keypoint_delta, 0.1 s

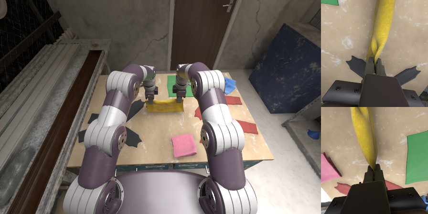R 115 655 564, 0 100 0, 0 0 100, 7. L -60 660 558, 0 100 0, 0 0 -100, 8. Base. Head 0 52. Camera 1598, 0 79 61, 100 0 0

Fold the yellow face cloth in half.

R500500500500500505500500496 L500500500500500504500500495
